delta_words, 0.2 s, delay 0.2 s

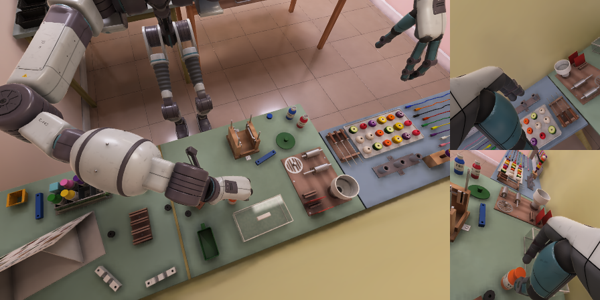R 29 668 150, 0 100 0, 100 0 4, 17, tips 22 32 153, 23 85 155, 9 54 88. L 525 442 520, 0 100 0, -27 0 96, 119, tips 22 14 152, 30 -130 154, 6 -130 154. Base. Camera 767, 0 91 42, 100 0 0

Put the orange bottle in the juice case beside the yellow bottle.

R up 2 tipaway 0 open 2t500499500i500500500m499500505 L right 0 B500500500
